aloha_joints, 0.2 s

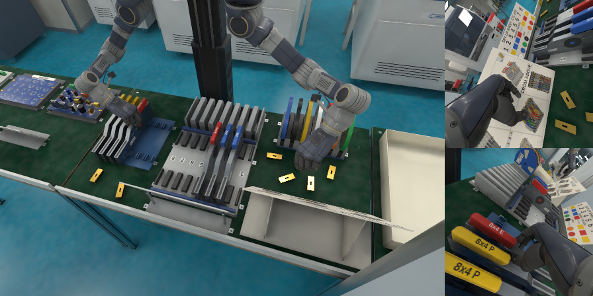R joints 91 43 -95 106 79 -88 -74, 327 -216 893, 0 0 -100, 1 100 0, 13, tips 15 32 124, 24 60 125, 6 60 125, -10 40 63, -21 40 57. L joints 82 56 -50 77 76 -91 -69, 439 502 1003, 12 12 -99, -71 70 0, 17, tips 15 -24 124, 15 -69 125, 6 -43 74, -10 -40 66, -22 -39 60. Torso joints 640. Base. Camera 927 424 1716, -55 -23 -80, -29 95 -7
[1.437, 0.973, -0.873, 1.340, 1.322, -1.592, -1.208, 0.18, 0.015, -0.024, 0.124, 0.015, -0.069, 0.125, 0.006, -0.043, 0.074, -0.010, -0.040, 0.066, -0.022, -0.039, 0.060, 1.592, 0.745, -1.661, 1.858, 1.376, -1.540, -1.283, 0.13, 0.015, 0.032, 0.124, 0.024, 0.060, 0.125, 0.006, 0.060, 0.125, -0.010, 0.040, 0.063, -0.021, 0.040, 0.057, 0.640, 0.000, 0.000, 0.000]

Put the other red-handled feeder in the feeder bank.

[1.437, 0.973, -0.873, 1.339, 1.322, -1.592, -1.208, 0.19, 0.015, -0.024, 0.124, 0.015, -0.069, 0.125, 0.006, -0.043, 0.073, -0.010, -0.040, 0.066, -0.021, -0.040, 0.059, 1.592, 0.744, -1.660, 1.858, 1.376, -1.540, -1.283, 0.00, 0.017, 0.055, 0.115, 0.022, 0.048, 0.121, 0.006, 0.051, 0.120, -0.010, 0.040, 0.060, -0.020, 0.040, 0.055, 0.640, 0.000, 0.000, 0.000]
